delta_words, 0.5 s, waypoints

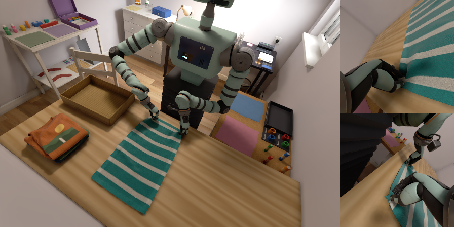R -11 779 643, 0 100 0, 84 0 -54, 2, tips 14 34 104, 17 49 105, 4 48 104. L 168 778 546, 0 100 1, -33 0 94, 0, tips 14 -36 103, 20 -49 105, 4 -46 105. Base. Camera 794, 9 75 66, 99 -12 0

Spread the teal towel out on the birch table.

R left 6 down 1 away 3 ccw 1 open 23t498486501i501508500m500510501 L right 5 down 1 near 4 ccw 1 open 26t498517501i497491500m500488501
